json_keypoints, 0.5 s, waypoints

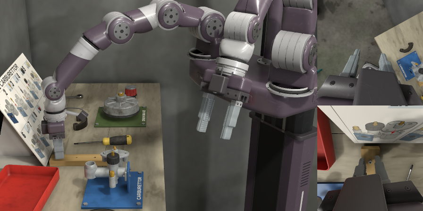R 574 -286 858, -1 0 -100, -36 -93 0, 25. L 443 323 1153, 39 14 -91, 33 -94 0, 49. Base. Camera 1028 1010 1583, -50 -77 -39, -84 54 0
{"right": {"points": [575.4, -285.9, 978.4, 582.0, -265.1, 858.3, 566.1, -306.7, 858.5]}, "left": {"points": [395.3, 306.7, 1262.3, 454.1, 290.6, 1153.4, 430.9, 355.7, 1153.1]}, "base": [0.0, 0.0, 0.000]}

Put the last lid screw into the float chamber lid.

{"right": {"points": [575.5, -286.3, 976.4, 578.7, -275.8, 856.4, 570.3, -296.9, 856.5]}, "left": {"points": [395.0, 307.2, 1262.1, 453.8, 291.2, 1153.2, 430.6, 356.3, 1153.0]}, "base": [0.1, -0.3, 0.000]}
